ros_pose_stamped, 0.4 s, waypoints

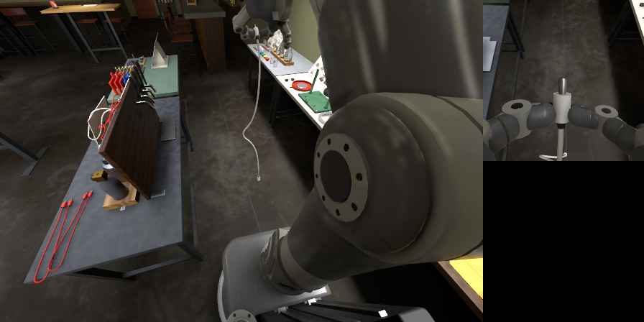R 617 -27 1477, 71 0 -71, 0 -100 0, 10, tips 0 -20 158, 30 94 176, 0 14 160, -30 99 175. Base. Camera 15 142 1615, 62 -12 -77, -19 -98 0
pose: {position: {x: 0.6173, y: -0.0266, z: 1.4768}, orientation: {x: 0.924, y: 0.001, z: 0.383, w: 0.002}}
gripper: {position: 0.0104}
thumb: {thumb_x: 0.0000, thumb_y: -0.0196, thumb_z: 0.1584}
index: {index_x: 0.0303, index_y: 0.0944, index_z: 0.1765}
middle: {middle_x: 0.0000, middle_y: 0.0141, middle_z: 0.1599}
ring: {ring_x: -0.0303, ring_y: 0.0987, ring_z: 0.1752}
base: {forward: 0.0000, left: 0.0000, turn_left: 0.000}

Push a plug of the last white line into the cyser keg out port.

pose: {position: {x: 0.6172, y: -0.0271, z: 1.5140}, orientation: {x: 0.924, y: 0.001, z: 0.383, w: 0.002}}
gripper: {position: 0.0000}
thumb: {thumb_x: 0.0000, thumb_y: -0.0127, thumb_z: 0.1549}
index: {index_x: 0.0303, index_y: 0.0936, index_z: 0.1764}
middle: {middle_x: 0.0000, middle_y: 0.0021, middle_z: 0.1528}
ring: {ring_x: -0.0303, ring_y: 0.0979, ring_z: 0.1757}
